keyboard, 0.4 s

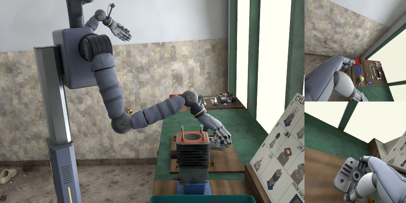R 241 499 1113, -1 100 3, 89 2 -46, 96, tips 15 -1 125, 21 114 118, 4 113 121, -13 114 117, -28 109 99. L -156 22 1869, 82 55 -17, 1 -32 -95, 96, tips 15 12 123, 21 -106 124, 4 -106 125, -13 -107 122, -28 -104 102. Base. Camera 576, -2 26 97, 100 7 0

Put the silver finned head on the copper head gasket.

R> a23 r78 s43 k5 q3 l14 x11
